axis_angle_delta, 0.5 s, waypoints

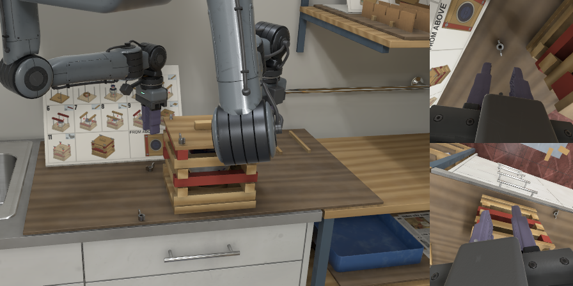R 287 -216 263, 1 4 -100, -96 27 0, 30. L 388 181 147, 0 0 -100, -36 -93 0, 30. Base. Camera -701 -711 680, 79 49 -38, 54 -84 4

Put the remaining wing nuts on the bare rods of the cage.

right position: -7.3 9.0 -7.6; rotation: -0.31 -0.01 0.95 3.2
left position: -0.1 0.2 -7.8; rotation: 0.00 0.01 1.00 18.0
base: 0.0 0.0 0.0
